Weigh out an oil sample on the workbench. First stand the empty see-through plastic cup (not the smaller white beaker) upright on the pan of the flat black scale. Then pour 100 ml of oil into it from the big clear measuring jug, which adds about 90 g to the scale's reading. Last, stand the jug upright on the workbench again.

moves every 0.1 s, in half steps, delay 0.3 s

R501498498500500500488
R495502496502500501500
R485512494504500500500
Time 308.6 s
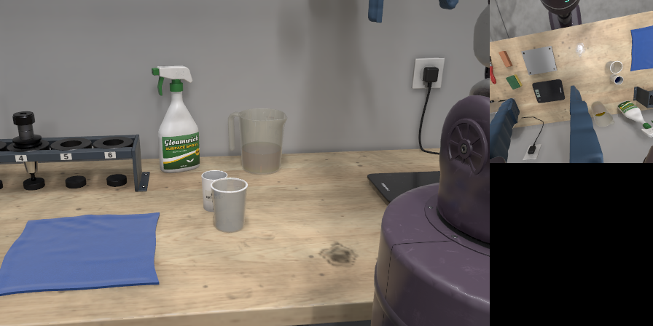C521 R561516484500600500401500488116e572423429

R468530489509498499500
R448550486514496501500
R433564480520496504500
R421578477524496505500
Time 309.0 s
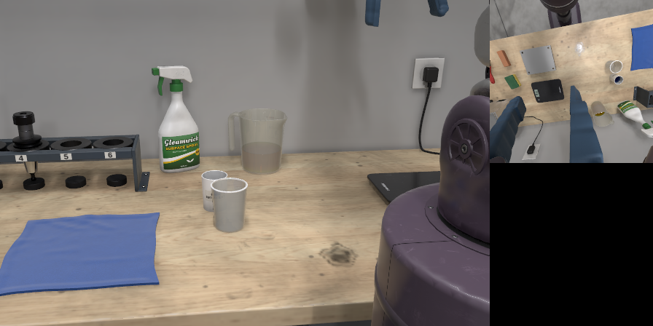C521 R559519483500600502401500488104e571423428

R414584477528496507500
R413584476528496507500
R411586475528494507500
R413586476527494508500
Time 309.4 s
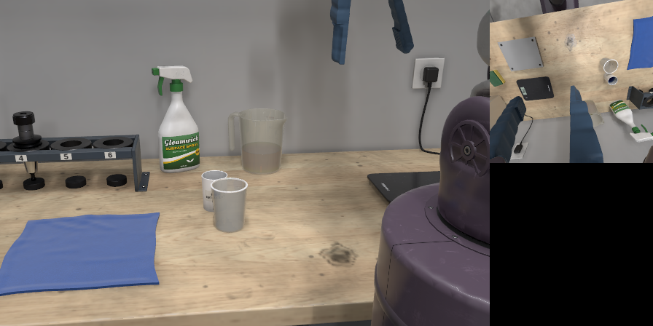C521 R541538479498598519401501485104e559428419

R414586472527496508500
R414584472527496508500
R414586472525494508500
R413584474524494510500
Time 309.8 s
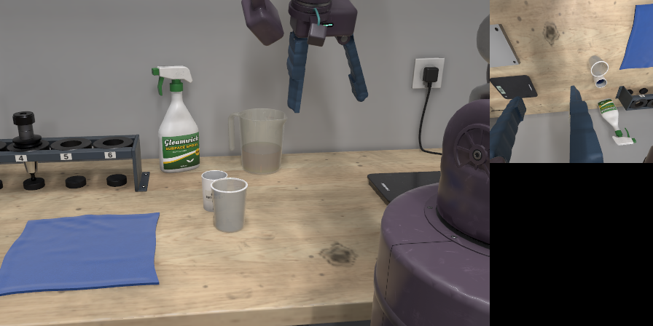C521 R522558475494592538402501482104e538439412

R432572477520494508500
R454540486515496506500
R470526488510498506500e464540483
R474522490509498506500e483524510
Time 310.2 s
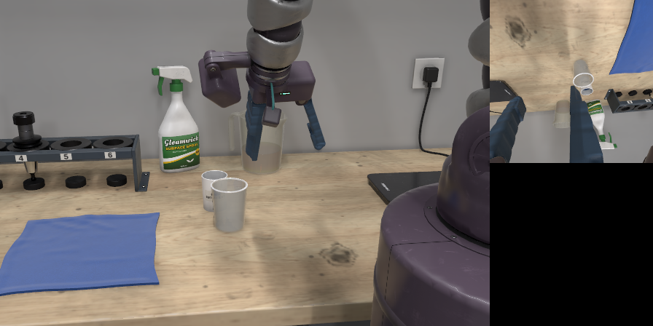C521 R506575471490585552402501479104e518453405

R471522493507496505500e501514541
R479524494507498503500e509514553
R483524493508498501500e493526529
R468538487512498503500e459554501
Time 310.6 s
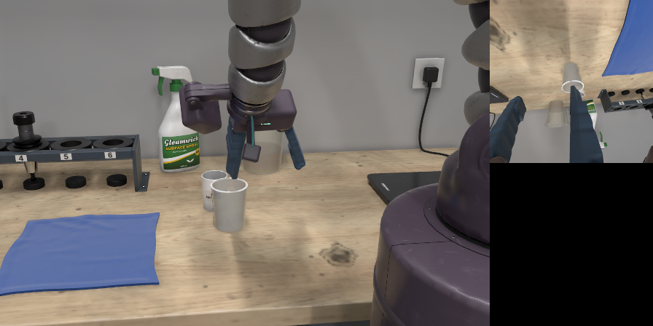C521 R497583469486580558403500478104e507464404

R451552483515496506500e438578488
R455544484513496505500e448570490
R472526489509498504500e468546498
R488510493e487522501
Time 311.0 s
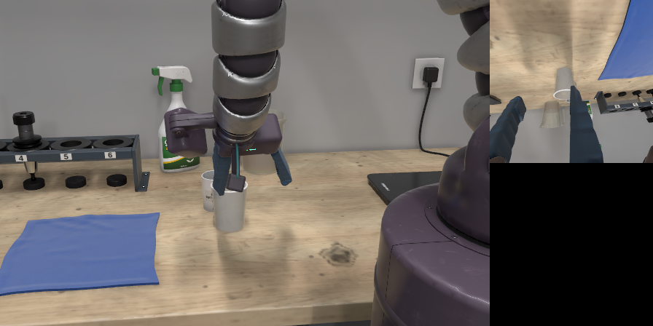C521 R491590468486576563403501477104e503471406

hold
hold
hold
hold
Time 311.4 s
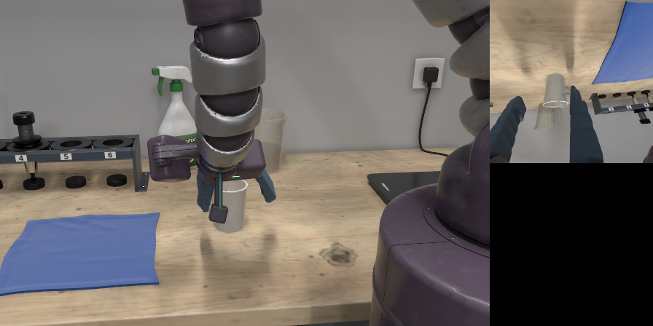C521 R486596466484572568403501476104e495482404

hold
R503494497
hold
R503496497
hold
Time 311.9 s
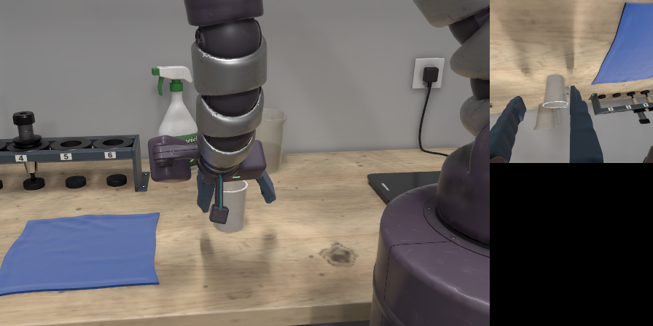C521 R486596466483572567403500476104e495481404

hold
R502502507
R501510520502500501500
R498522538
R496530552
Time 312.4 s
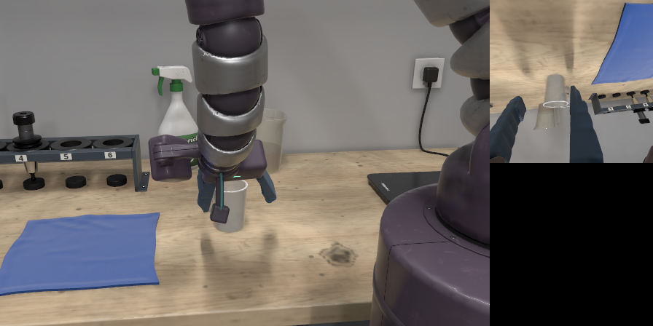C521 R486596466483572567403500476104e495481404

R494528554
R499524547501498503490
R503518536
R503512529
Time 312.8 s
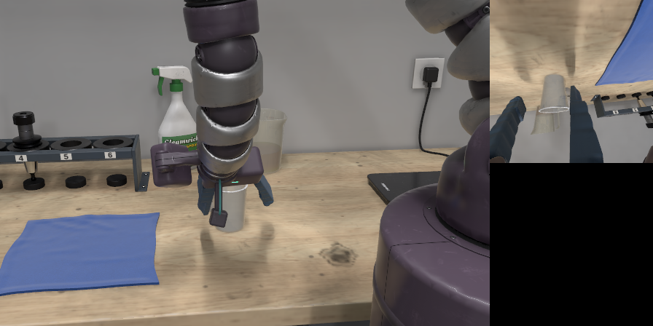C521 R485602476484572568403501476104e494487411

R505508521
R507508516500500500500
R505504509
R504498501
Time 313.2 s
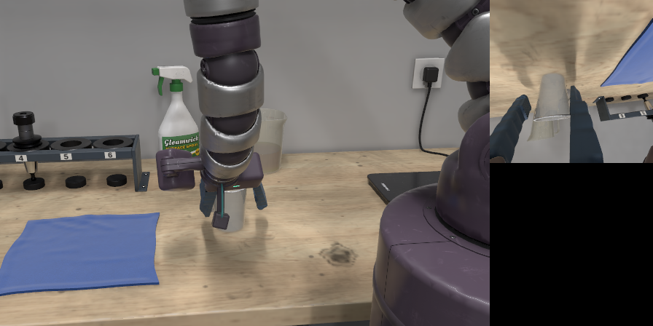C521 R485607484483571568403500475094e495493420

hold
R503496497500500500472
hold
hold
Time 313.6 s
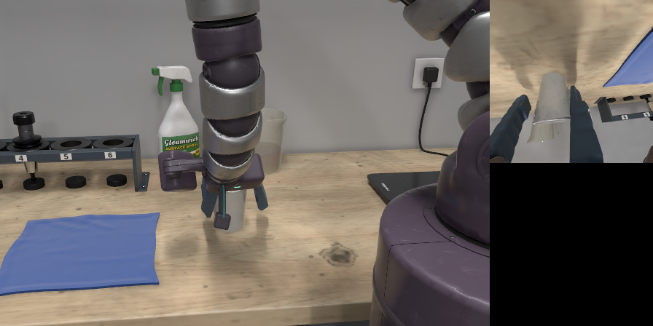C521 R486608485483571568403500475094e495494422

hold
hold
hold
R503496499500500500493
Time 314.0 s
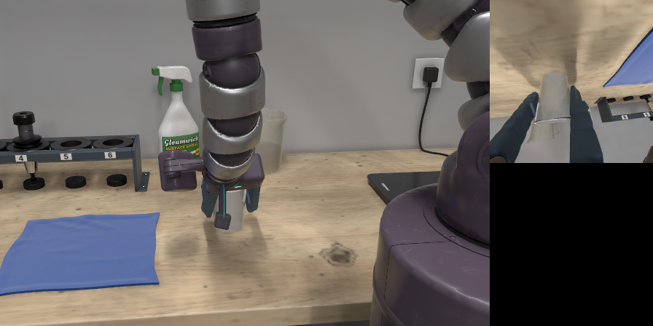C521 R486608485483571568403500475071e495494422

R503496499500500500504
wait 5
R504484500
R508468501501500503500
R521444506
R539428515e550434509
R571438528e577440535
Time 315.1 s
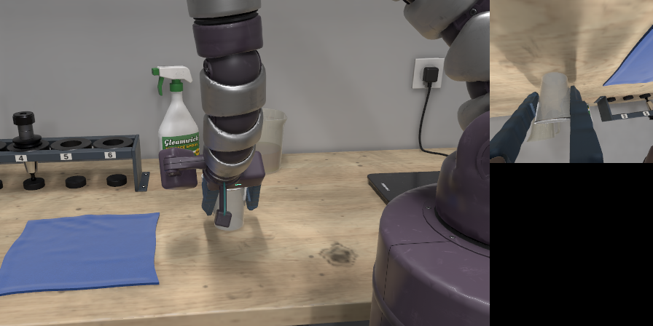C521 R486605486482571568403500475071e497491422

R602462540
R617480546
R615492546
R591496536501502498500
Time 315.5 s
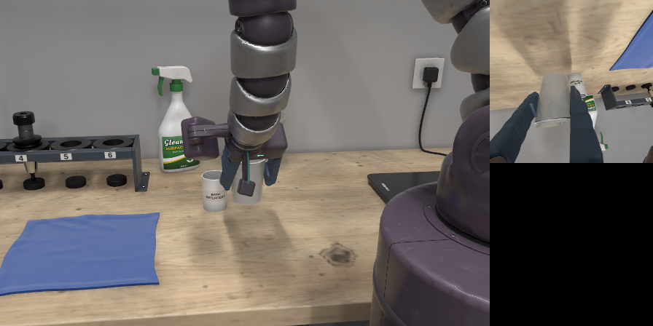C521 R501593491481571568403499475071e514479430

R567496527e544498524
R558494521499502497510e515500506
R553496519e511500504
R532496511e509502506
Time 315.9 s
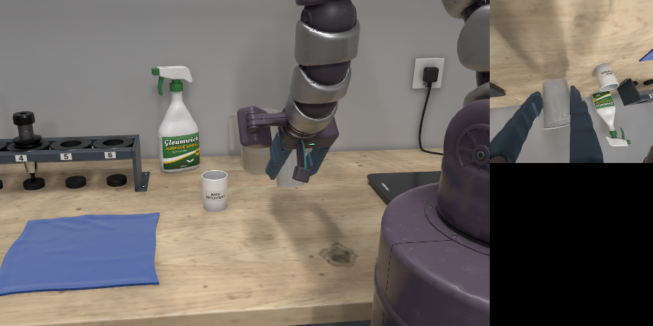C521 R520593499482571568403499475065e529479439

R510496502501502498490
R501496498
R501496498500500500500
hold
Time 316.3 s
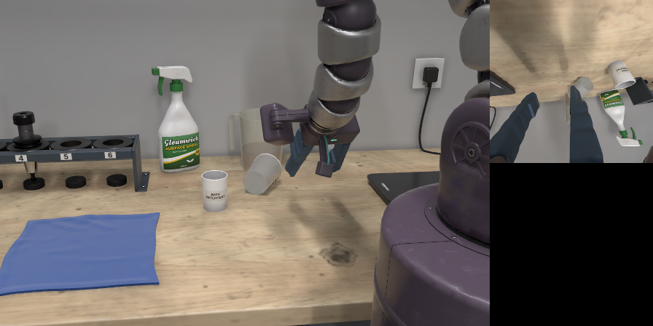C521 R529593502483572567403500475070e534478441

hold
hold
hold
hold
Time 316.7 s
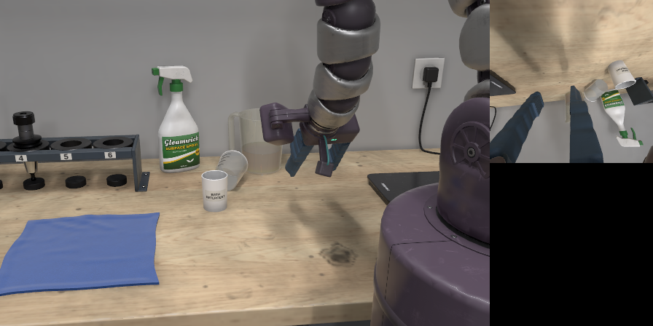C521 R529593502483572567403500475066e534478441

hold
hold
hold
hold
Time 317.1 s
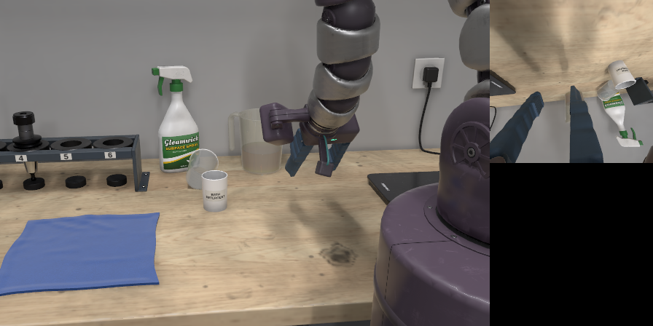C521 R529593502483572567403500475066e534478441

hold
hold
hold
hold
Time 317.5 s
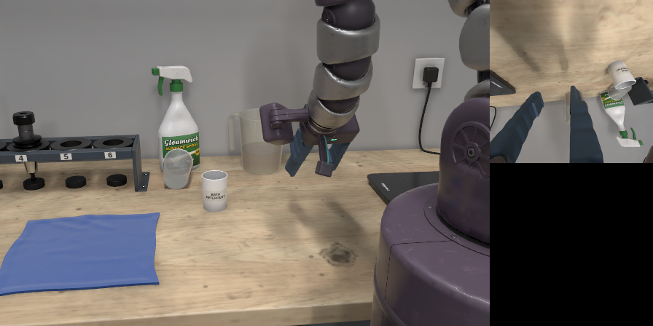C521 R529593502483572567403500475066e534478441

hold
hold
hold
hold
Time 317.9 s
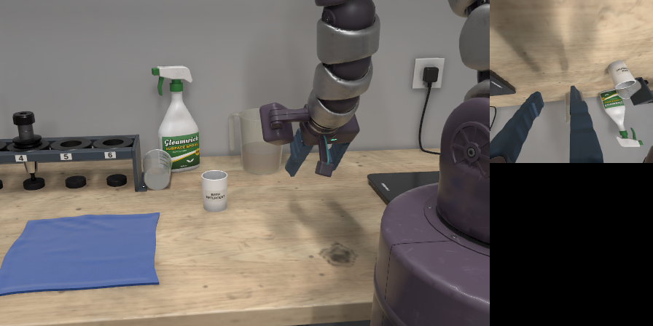C521 R529593502483572567403500475066e534478441

hold
R492494503500500500524
R479490509
R460486519500502500500
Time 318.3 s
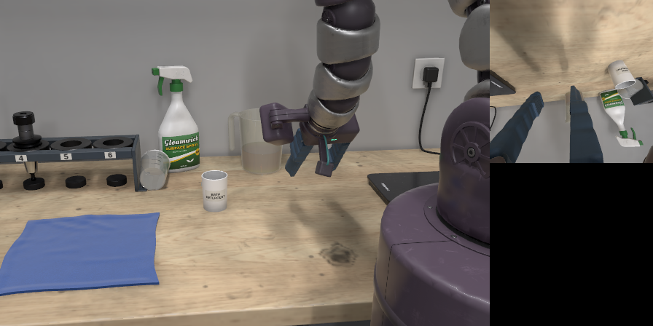C521 R529593502483572567403500475066e534478441

R442482527
R421476536498502499500
R407474545498502499500
R401476549500502500500
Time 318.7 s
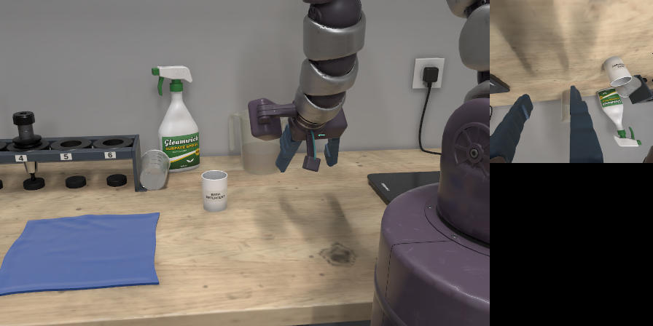C521 R520590507483572567403500476090e527477440

R405482544500502500500
R427490531500502500500
R452492524
R461490521501500503500
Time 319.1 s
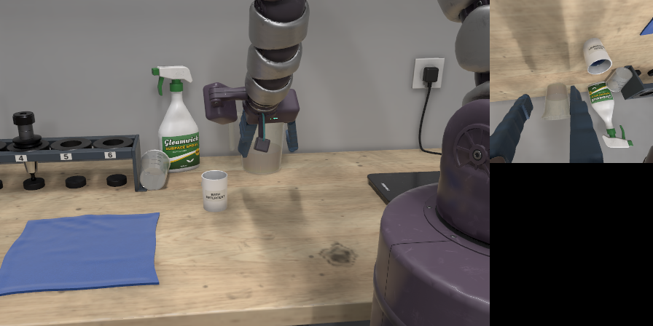C521 R498586517486574566402500479090e511477436

R463492522
R461492523499500502500
R466494521
R470496516
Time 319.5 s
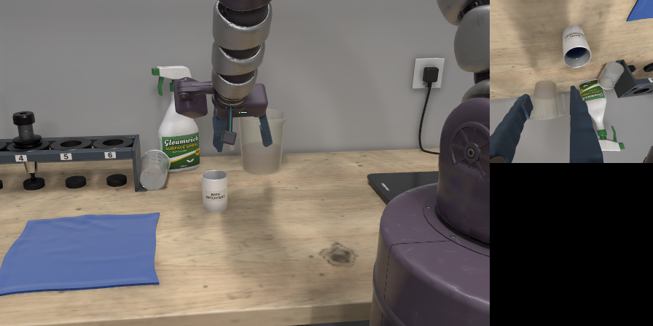C521 R487585522487574566402500480090e504482433

R470496516499498504500e515518521
R467496519499498504500e511502532
R464498520e507504537
R469500518e509508536
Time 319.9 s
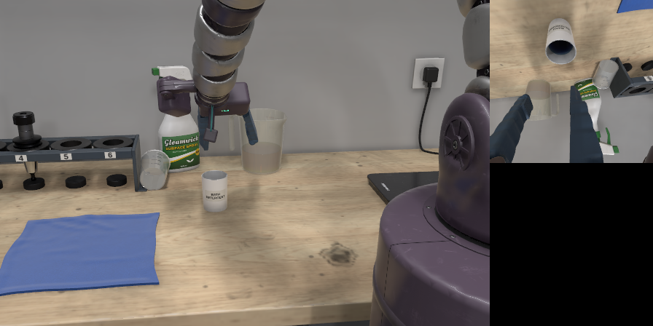C521 R481586525488574566402501481090e505490430

R463498518e506512543
R447496526499500502500e503518557
R430498535497502503500e492522568
R425504541e479532569
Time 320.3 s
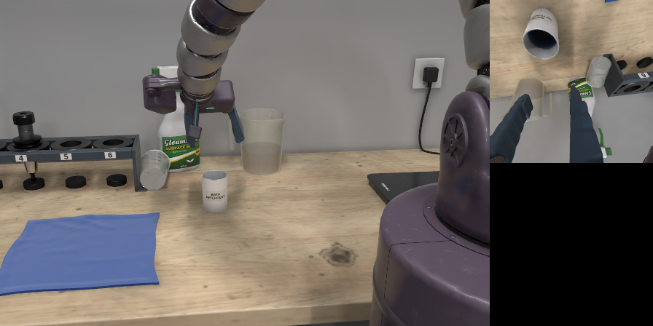C521 R472586529488575566402501482090e507492437

R427516538499500502500e465546555
R437524533e464556542
R456530524e478560528
R471526514
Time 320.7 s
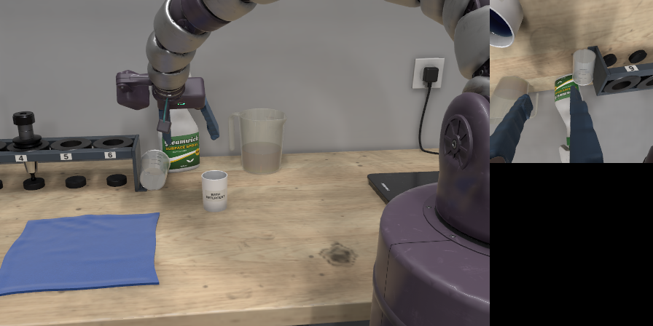C521 R458587536490576564401501484090e504496449

R482520508
R490512504504500501500
hold
hold
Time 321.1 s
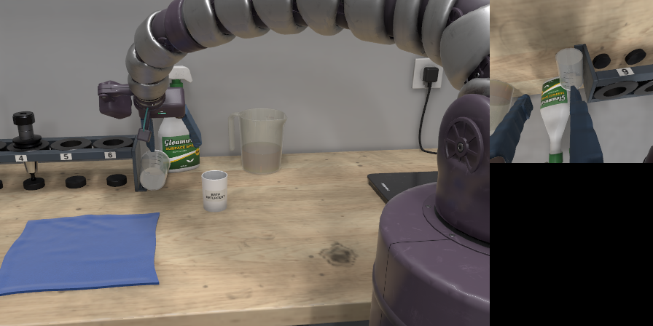C521 R448594541490576564401500484090e498509456

hold
hold
R501496498
hold
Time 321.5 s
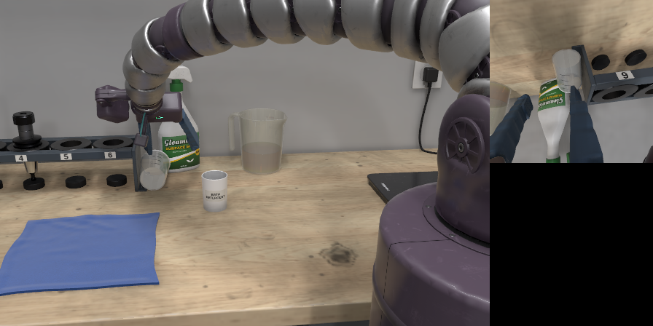C521 R447595542489576565401500484090e498512456

R495504496
R488512491
R488512491502498501500
R497508497
hold
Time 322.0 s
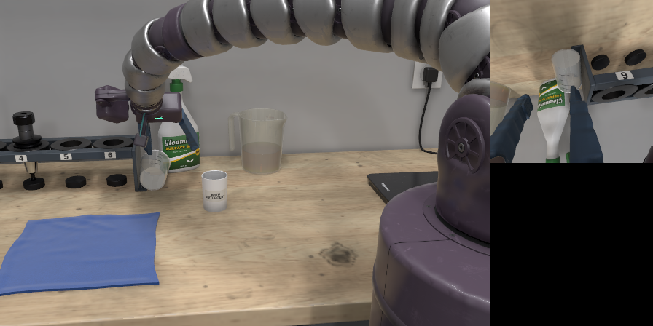C521 R446597541490576564401500484090e497515456

R505504498
hold
hold
R507502498
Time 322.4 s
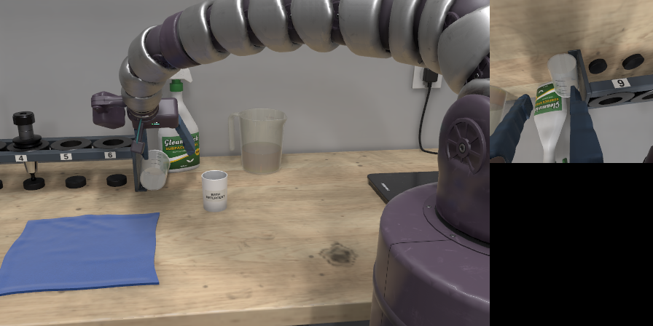C521 R445598541489575565401500483090e496516456

R513502499
R522500500
R530500501
R536502501
R539504500
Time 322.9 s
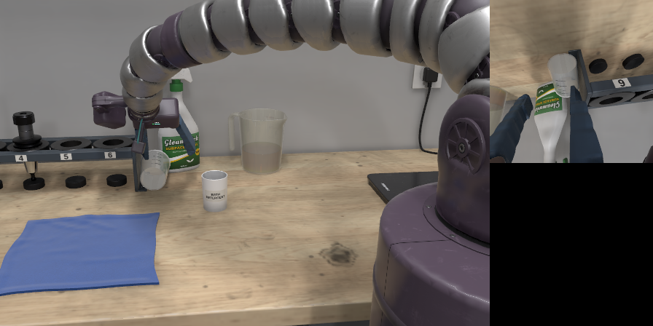C521 R445598541488575565402500483090e497514456

R537504500
R537504500
R537504500
R535506499
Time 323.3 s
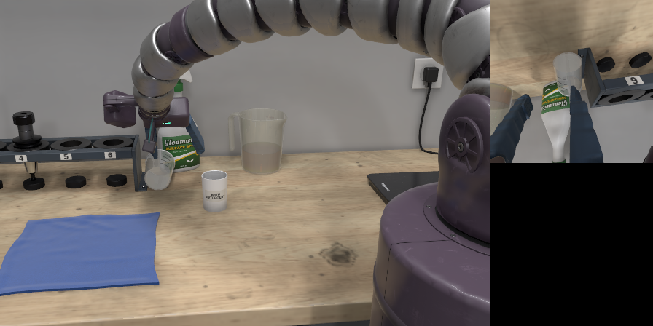C521 R452597542488574566402500483090e501509456

R535506499
R529506497498500499500
R519504497
R514502497
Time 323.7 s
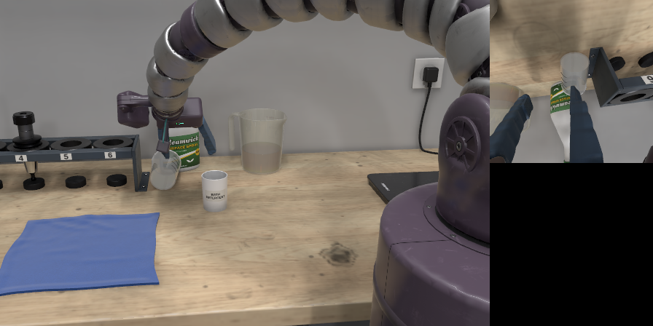C521 R458598542488575566401500483090e503507456

R512500498
R508494497
R505486498
R501480498
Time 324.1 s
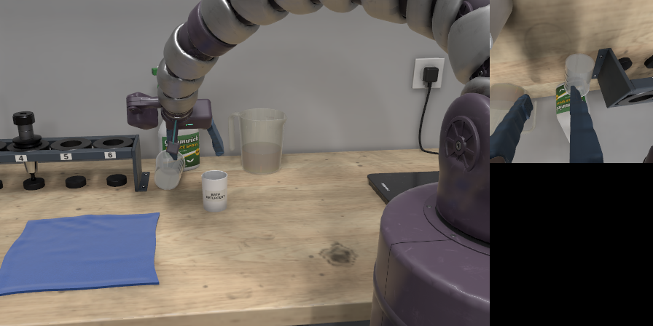C521 R462599542488575565402500482090e504505456

R486480499500502500500
R465484497500504500500
R443490497500508500500
R438492499502510501500
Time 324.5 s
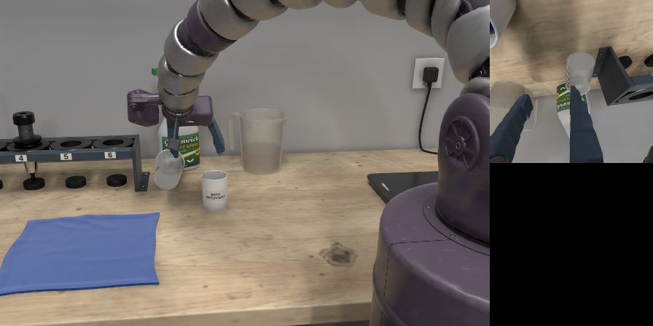C521 R462596542489575565401500483090e503503455

R453496499502508501500
R474494500504504501500
R487494499
hold
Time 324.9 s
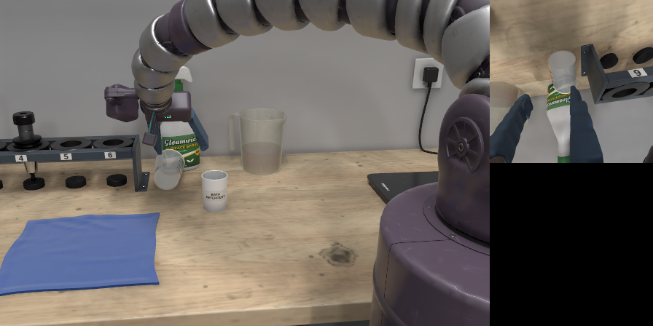C521 R450595541493576564401500489090e497512456

hold
R503506499
R503516499
R501530498500502500500
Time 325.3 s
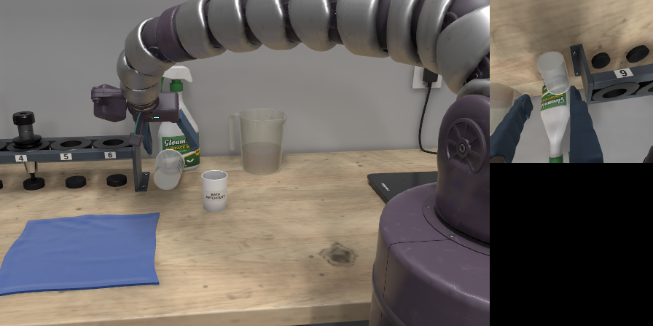C521 R447595542493575565401500490090e496514456

R501542498
R501540498502502501500
R502526501
R503522499
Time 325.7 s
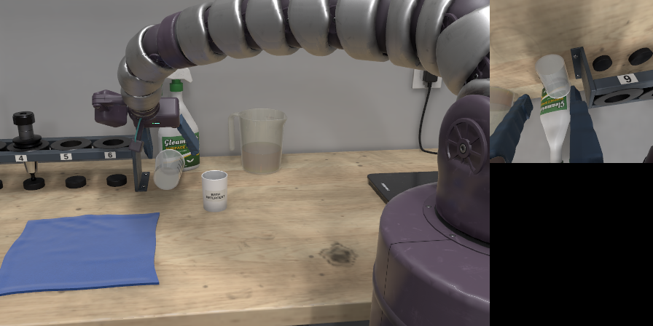C521 R447599542494576565400500491090e495518456

R504522500500502500492
R505518498
R505512498
Re499498502
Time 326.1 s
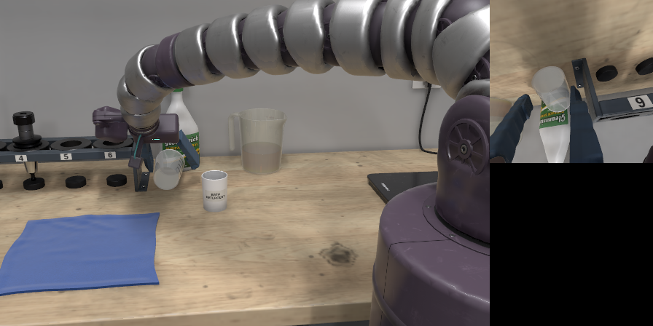C521 R447608542495575566400500492090e494527457

R503496499
hold
R503496499499500502479
hold
